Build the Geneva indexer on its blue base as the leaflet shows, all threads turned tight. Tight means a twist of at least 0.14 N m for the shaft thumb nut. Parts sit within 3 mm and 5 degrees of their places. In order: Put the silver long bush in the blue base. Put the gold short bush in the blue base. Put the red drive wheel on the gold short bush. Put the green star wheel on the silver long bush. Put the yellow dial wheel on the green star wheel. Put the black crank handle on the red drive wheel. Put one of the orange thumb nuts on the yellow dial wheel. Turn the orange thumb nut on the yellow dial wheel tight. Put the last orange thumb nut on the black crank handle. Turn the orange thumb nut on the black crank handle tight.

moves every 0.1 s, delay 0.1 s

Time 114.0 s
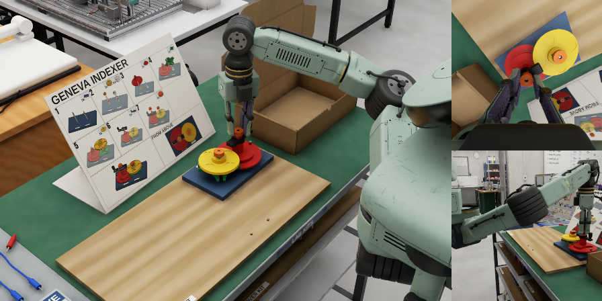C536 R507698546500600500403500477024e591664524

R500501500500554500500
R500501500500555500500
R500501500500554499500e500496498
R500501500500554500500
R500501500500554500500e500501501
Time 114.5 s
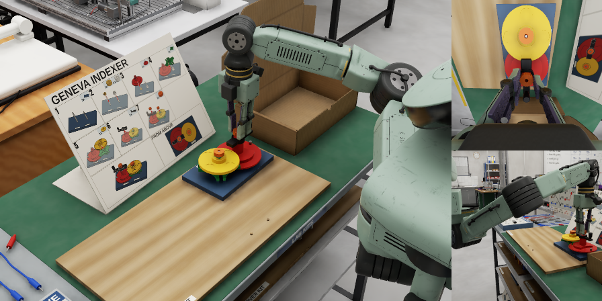C536 R508698546500600500429500570024e592658521

R500501500500555500500
R500501500500553500500e500503501
R500501500500553500500
R500501500500555500500e500502501
R500501500500554500500
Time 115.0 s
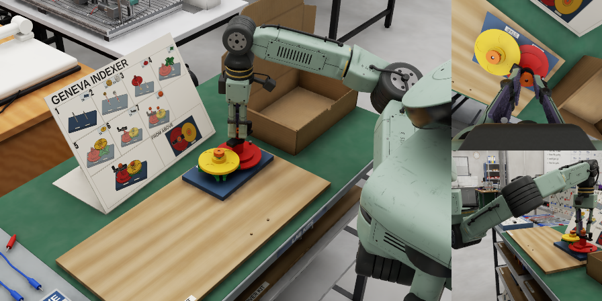C536 R508698546500600500523500597024e592658521

R500501500500555500500e500503502
R500501500500554500500
R500501500500555500500e500503501
R500501500500555500500
R500501500500555500500e501500500
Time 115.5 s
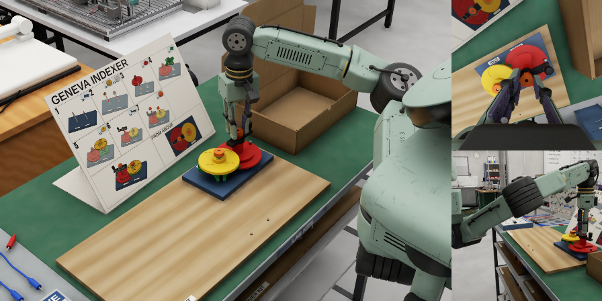C536 R508698546500600500598500521024e592658521

R500501500500554500500e501500500
R500501500500554500500e500503501
R500501500500554500500e501502500
R500501500500555500500
R500501500500554500500e501500500
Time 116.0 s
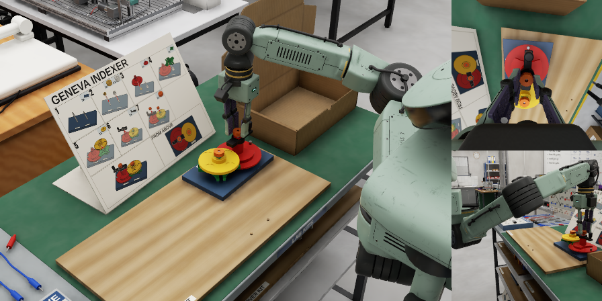C536 R508698546500600500576500435024e592658521

R500501500500551500510
R500501500500531500505
hold
hold
R500499500500496500500
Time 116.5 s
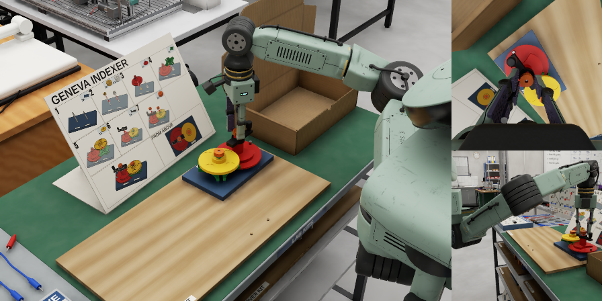C536 R508699546500600500527500404029e592657521

R500499499500477500500
R499500499500457500500e499513507
R499500500500448500500
R500499500500446500500e498515507
R500500501500445500500
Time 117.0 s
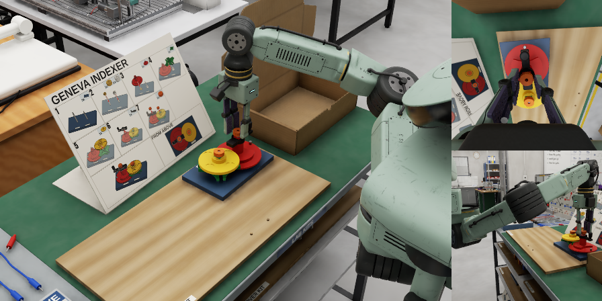C536 R507698546500600500580500440029e591661523

R500500501500446500500e497514506
R500500500500446500500e498508503
R500500500500445500500e500499499
R500500500500446500500
R500500500500445500500e500500500
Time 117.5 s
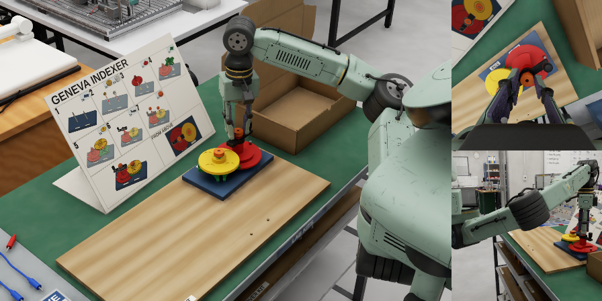C536 R507698546500600500593500536029e590667525

R500501500500445500500e501496499
R500500500501445500500e500498500
R500500500500446500500e500498499
R500500500500446500500e499501500
R500499500500446500500e500500500
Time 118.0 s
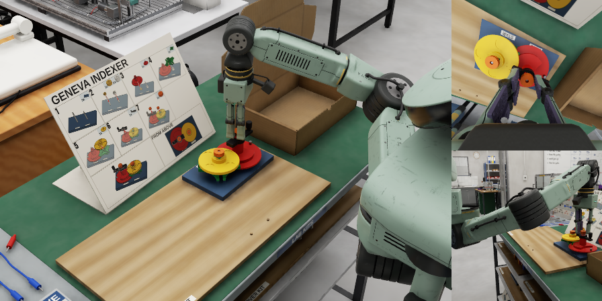C536 R507698546500600500507500600029e590667525

R500500499500445500500e500499500
R500500500500445500500e499502501
R500500500500445500500e500498499
R500500500500444500500e500500500
R500500500501444500500e501498499
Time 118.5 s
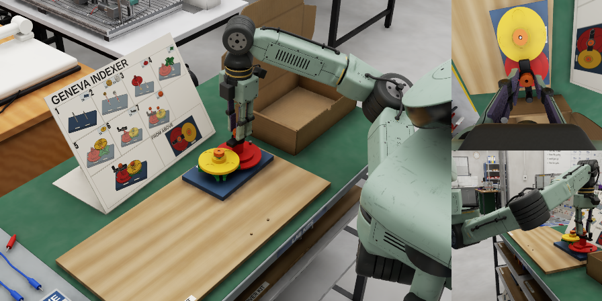C536 R507698546500600499424500565029e590667525

R500500500500446500500e501498499
R500500500500446500500e499504502
R500500500500446500500e501500500
R500501500500446500500e501499499
R501500500500446500500
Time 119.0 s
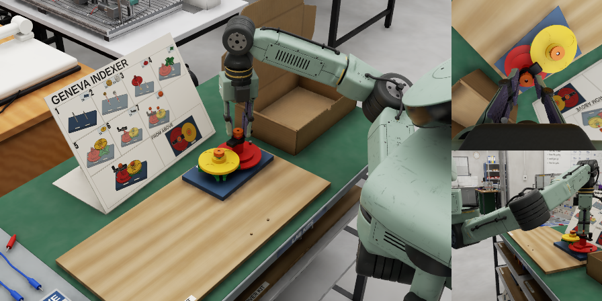C536 R507698546500600500405500469029e590667526

R500500500500449500500e499505502
R500500501500467500500
hold
hold
R500501500500500500489
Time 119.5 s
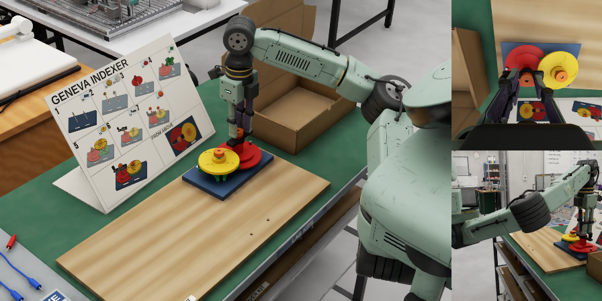C536 R508698546500600500439500421029e590668526

hold
hold
hold
hold
hold
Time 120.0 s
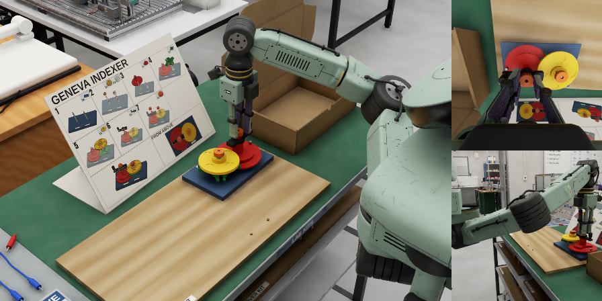C536 R508698546500600500439500421024e590668526

R500500500500500500493
R500500500500500500504
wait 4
R500500500500523500500e502492497
R500500500500546500500
R500500501500554500500e503486494
R500500501500554500500e503483492
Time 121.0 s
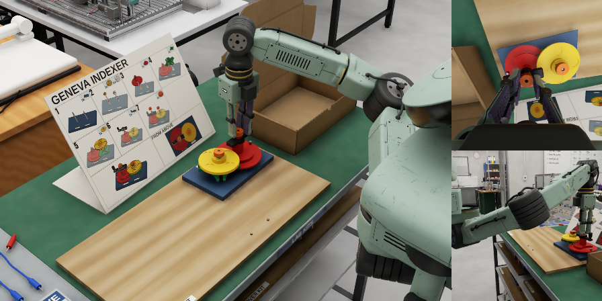C536 R508698546500600500416500446024e591666525

R500500500500555500500
R500500500500554500500e503484492
R500500500500554500500e502490495
R500500500500555500500
R500500500500555500500e501497498
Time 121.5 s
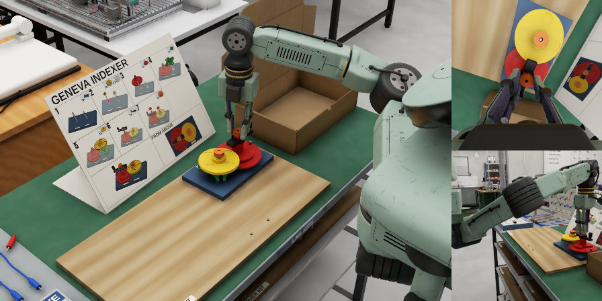C536 R507698546500600500414500552024e592658521

R501500500500556500500e500501501
R501500500500556500500
R501500500500554500500e500502501
R500500500500554500500
R500500500500554500500e499502501
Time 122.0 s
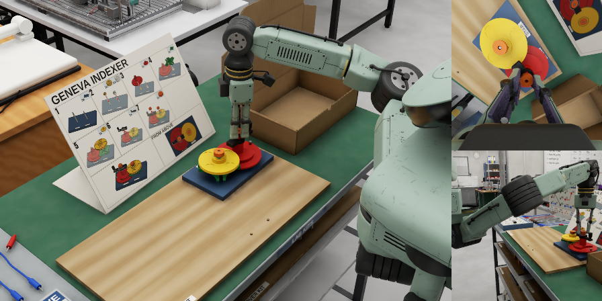C536 R507698546500600500491500600024e592658521

R500500499500555500500
R500500499500555500500e499502501
R500500499500555500500
R500500499499554500500e499502502
R500500499500555500500
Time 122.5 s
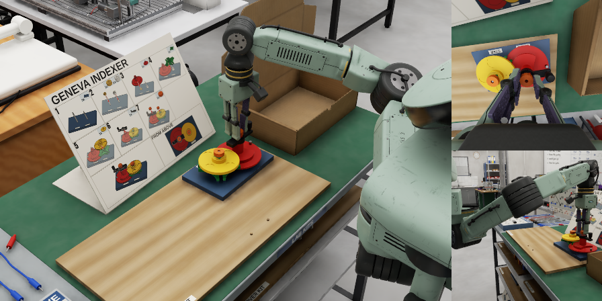C536 R508698546500600500581500559024e592658521

R500500499500554500500e500503501
R500500499500554500500
R500500499499554500500e500500500
R500500499500555501500e499500501
R499500500500554500500e500503501
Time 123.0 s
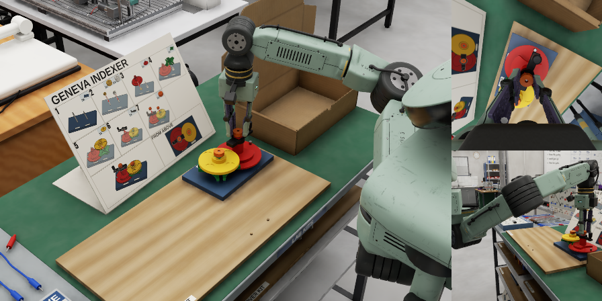C536 R508699546500600500592500461024e592658521

R499500500500555500500e500501500
R499500500500551501510
R499500500500532501505
R500500500500513500500
hold
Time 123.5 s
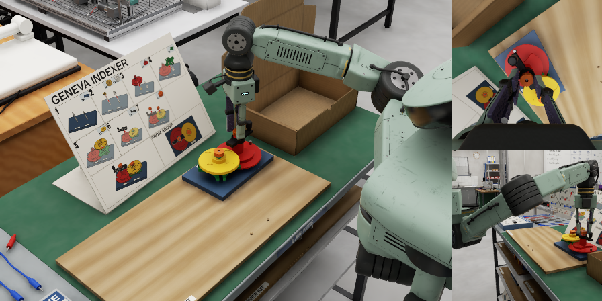C536 R507699546500600500529500404031e592657521

R501499500500496500500
R500500500500476500500
R500500500500456500500e500512506
R499501500500447500500
R500500499500447500500
